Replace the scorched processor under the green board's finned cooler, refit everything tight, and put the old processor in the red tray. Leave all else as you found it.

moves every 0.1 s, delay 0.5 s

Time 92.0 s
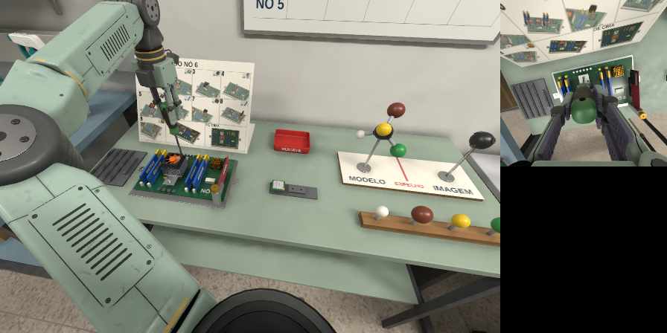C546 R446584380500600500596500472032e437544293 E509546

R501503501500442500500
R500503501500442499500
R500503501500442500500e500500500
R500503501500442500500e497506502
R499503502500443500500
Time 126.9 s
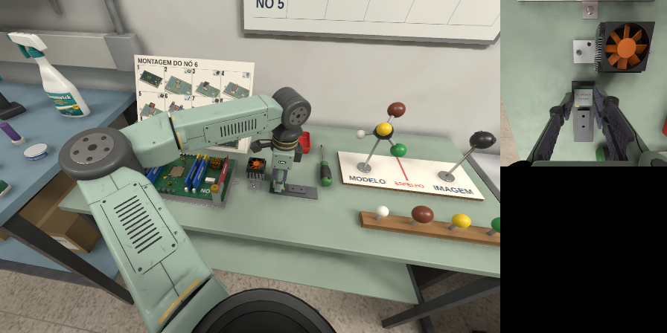C546 R525624351500600500517500599034e445564310 E509546

R500496500
R500488500
R500471500
R500455500
R500447500
R499446500500501500500e506478497
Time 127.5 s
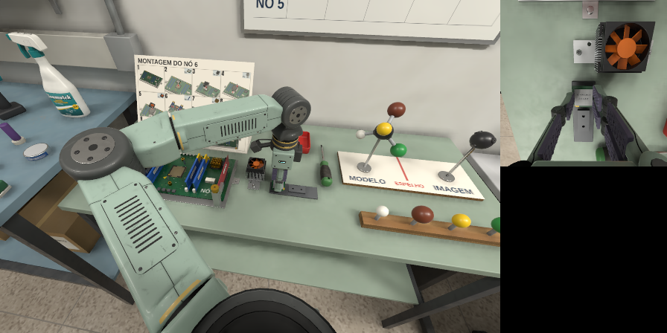C546 R525624351500600500517501599030e445564310 E509546

R494453501500504500500
R486462503500508500500
R475476505500514500500
R465488507500519501500
R456500509499524501500e480503480
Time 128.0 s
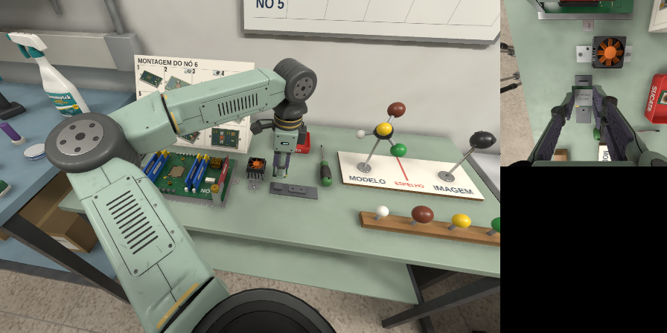C546 R525606351500600500517500599030e446555308 E509546

R450508510499528500500e478504476
R446512511500530500500e477502472
R446512511501530500500e480504474
R445511510500530501500e483500474
R445512510500530501500e485505478
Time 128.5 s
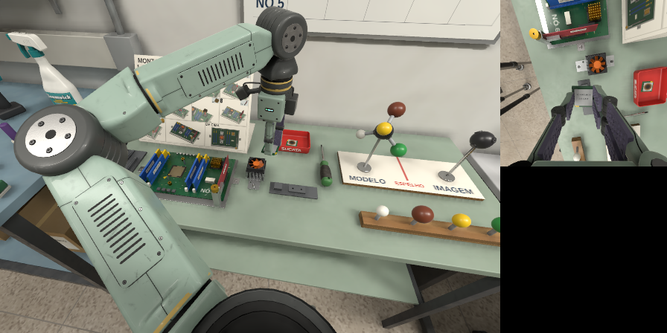C546 R514588353500600500537500593030e443551303 E509546

R445511511500531500500e487510483
R447511511500530500500e490504484
R445512511501531501500e491504485
R448511510501530501500e492509489
R451515509500528500500
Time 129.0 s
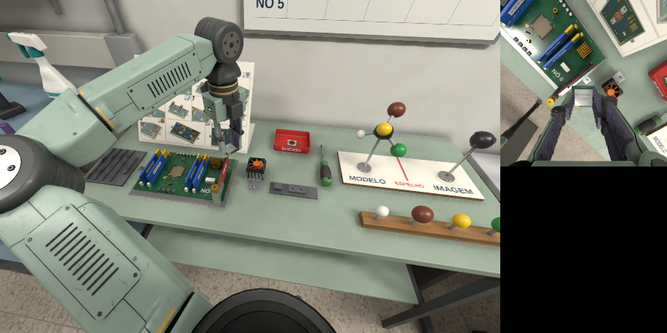C546 R486594359500600499579500561030e432553290 E509546

R457520508500524500500
R472532506500516501500
R487541503501508501500
R497537501
R500525500
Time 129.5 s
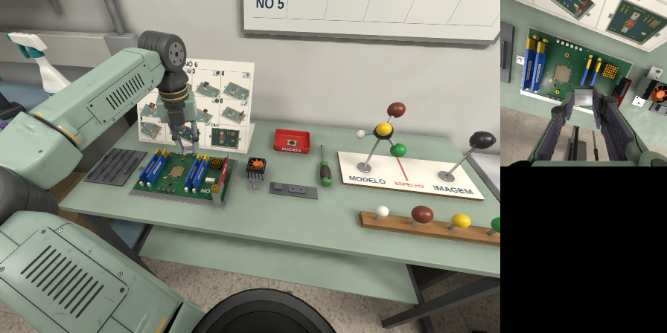C546 R457600365500600500600500509030e426557282 E509546

R500511500500500500500
R501503500
hold
hold
hold
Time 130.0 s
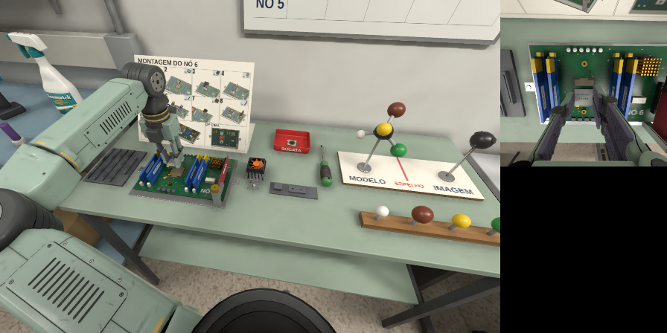C546 R444617367500600500599500484030e423567280 E509546

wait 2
R500505501
R500509501
R500510500
R500508499
R500507500
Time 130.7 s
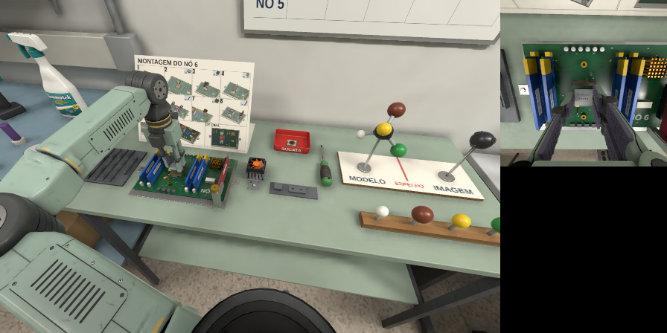C546 R444620367500600500599500484030e423568280 E509546

R500506500
R500504500
hold
hold
R500502500500501500515
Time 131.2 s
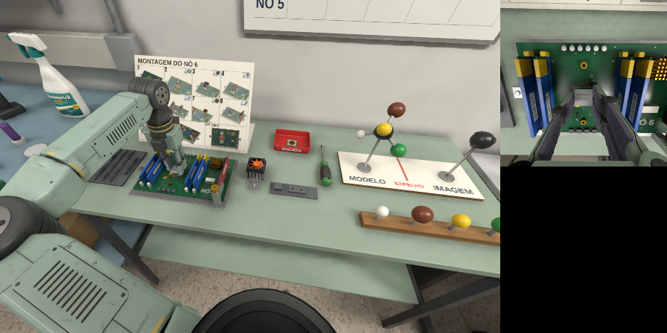C546 R444624367500600500599500483030e423570280 E509546

R500501500500501500512
hold
hold
hold
hold
hold
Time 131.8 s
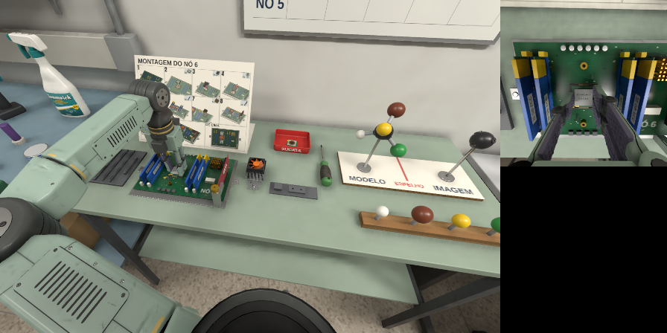C546 R444625368500600500599500483031e423571280 E509546

hold
R501491500
R501479500
R500464500
R501456500500500500530
R508459500502500500500
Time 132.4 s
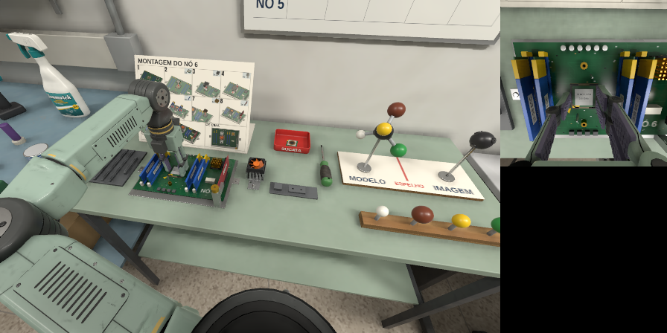C546 R444625368500600500598500483042e423571280 E509546

R518467500505499499500
R532481499510499498500
R544492499513500498500e494506488
R550499499515501498500
R550500499515500497500
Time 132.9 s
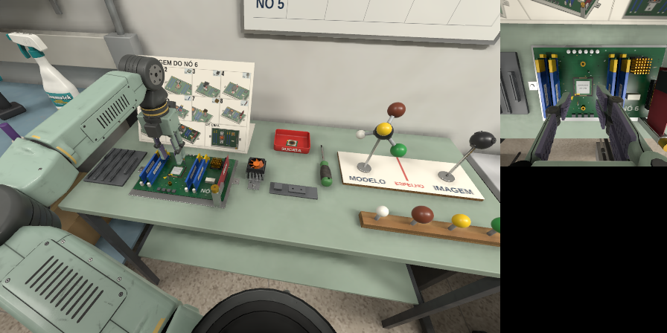C546 R445609368500600501598500483044e424564280 E509546

R552500498516500496500
R552500498516500497500
R551500499516500497500
R551500499516501496500
R552500499516501496500
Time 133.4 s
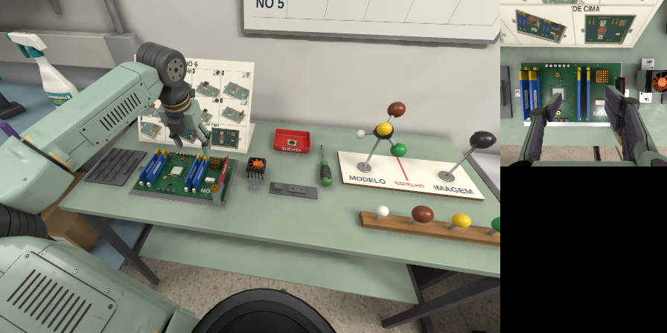C546 R465602367503598522599501483073e422562276 E509546

R548501498515500497500
R540507498512500498500
R527513499508501498500
R514510500504501498500
hold
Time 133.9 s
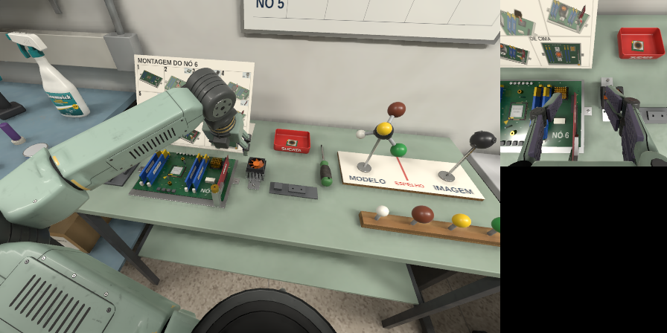C546 R493602366508586550599501483073e422565276 E509546

R501500500501500500500
R500500500
hold
hold
R500505500
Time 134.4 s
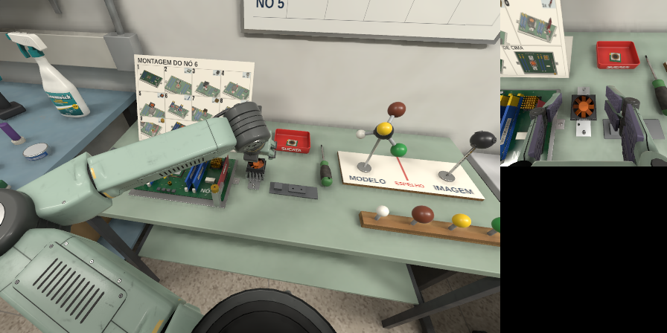C546 R508605365511577563599500483073e424567282 E509546

R500512500
R499521500
R499527501
R499530501
R500529500
R500523499
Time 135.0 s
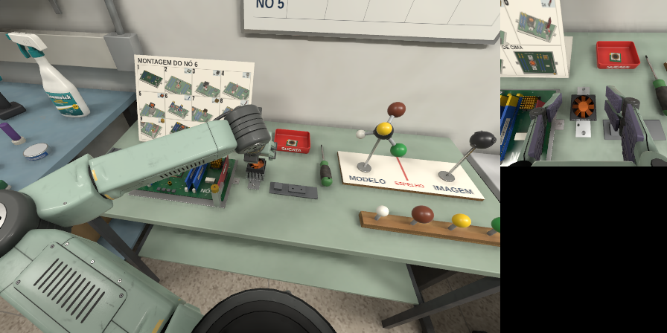C546 R508607365511577563599500483073e424568282 E509546

R500516499
R499508500
R500502500499500500500
R500500500
R500500500500500500460
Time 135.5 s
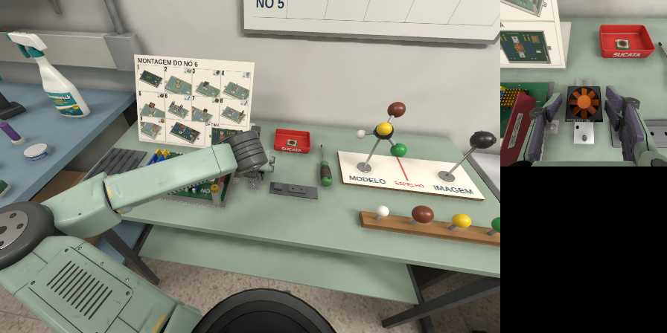C546 R508621366511577563599500483073e423576282 E509546

R500500500500500500460
R500500500500500500460
R500500500500500500460
R500500500500500500460
R500500500500500500490
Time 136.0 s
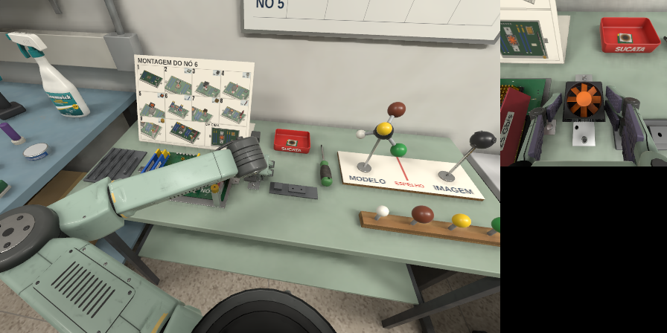C546 R508624366511577563599500483072e423578282 E509546

R500500500500500500490
R500500500500500500490
hold
hold
R500489500
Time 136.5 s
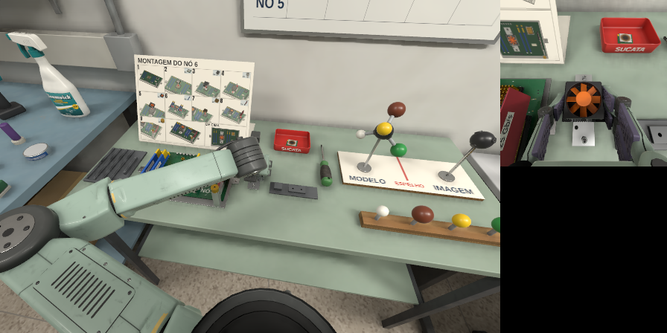C546 R508624366511577563599500483058e423578282 E509546

R500476500
R500460500
R499451501
R494451501
R487460500
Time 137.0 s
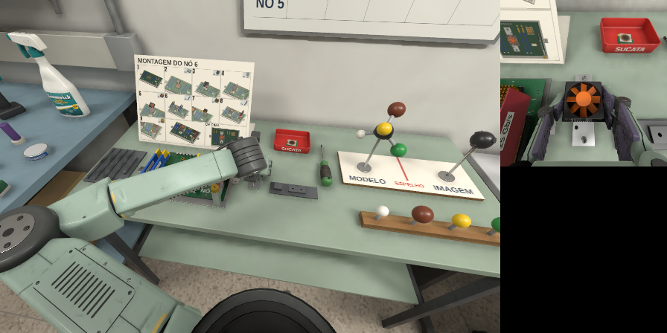C546 R508624365511577563599500483057e423578282 E509546

R471474501
R457488501
R449496501
R447498501
R447499501
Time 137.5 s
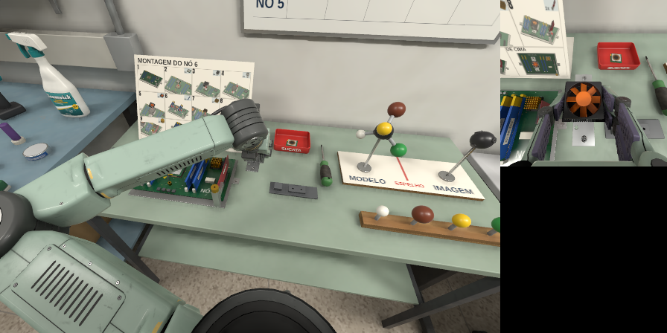C546 R506602366511577563599500483057e423568281 E509546

R445500500
R447500500
R446500500
R447500501
R451502501
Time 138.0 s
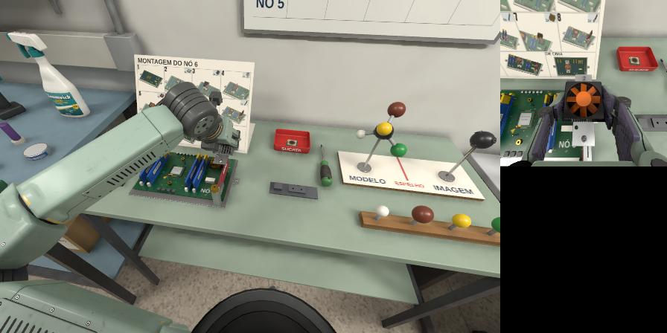C546 R482597366511577563599500483057e417571264 E509546

R460509500
R474518500
R487527500
R497531500
R501530499
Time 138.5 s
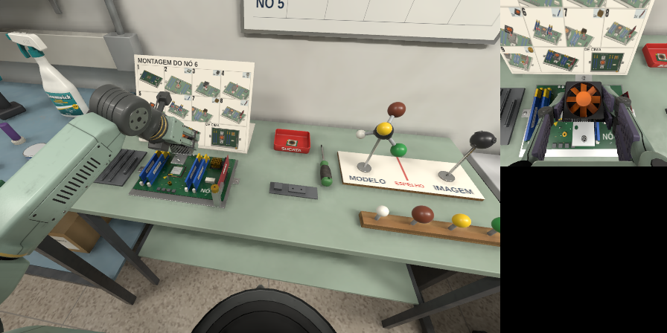C546 R453597367511577563599500483057e415578249 E509546

R501524499
R500516499
R500509500
R500504500
hold
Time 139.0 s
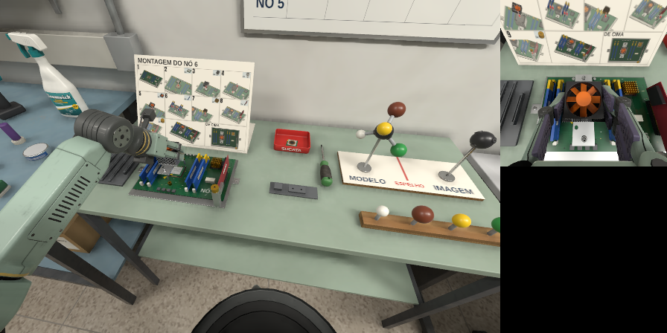C546 R443610367511577563599500483057e415586244 E509546

hold
hold
hold
hold
R501500500
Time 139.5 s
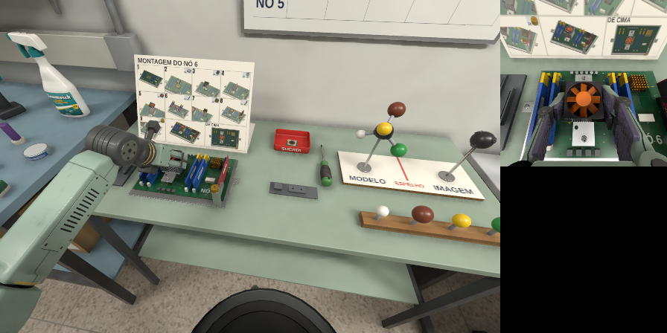C546 R444616367511577563599500483057e416591243 E509546

R501501500
R502502500
R502502500
R501501501
R499500502
R498500500
R498500499
R499500498
R501499498
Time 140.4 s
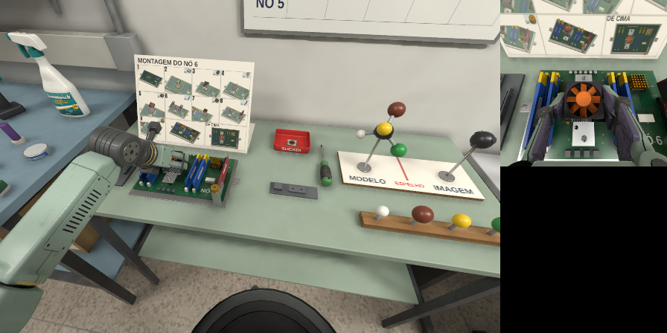C546 R444617367511577563599500483057e416591243 E509546

R502499499
R502500500
R501500501
R499500502
R498500501
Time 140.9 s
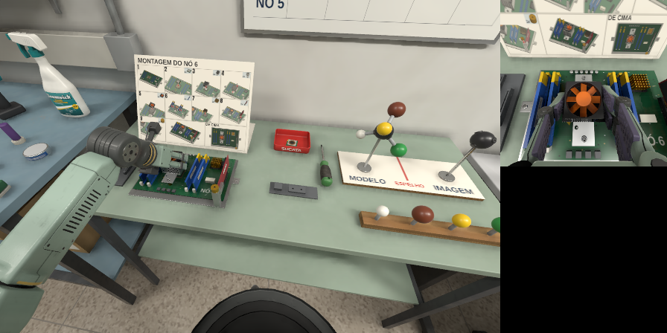C546 R444618367511577563599500483057e416591243 E509546

R498500499
R499500498
R501500498
R501500499
R501501500499500500500
